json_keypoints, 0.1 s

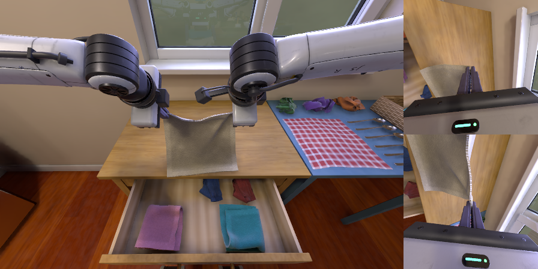R 519 -118 1017, 61 -18 -77, 79 0 62, 3. L 517 120 1016, 63 0 -78, 78 -1 63, 4. Base. Head 0 45. Camera 151 0 1289, 71 0 -71, 0 -100 0
{"right": {"points": [445.6, -97.0, 1109.7, 509.4, -118.5, 1009.7, 527.6, -118.5, 1024.0]}, "left": {"points": [441.8, 120.6, 1109.3, 526.4, 120.0, 1023.4, 508.1, 120.1, 1008.6]}, "base": [0.0, 0.0, 0.000], "head": [-0.001, 0.786]}

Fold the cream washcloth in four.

{"right": {"points": [468.2, -97.2, 1095.9, 534.5, -118.5, 997.5, 552.1, -118.5, 1012.0]}, "left": {"points": [465.0, 120.3, 1095.9, 551.9, 119.9, 1012.1, 532.3, 120.1, 995.7]}, "base": [-0.1, 0.0, 0.000]}
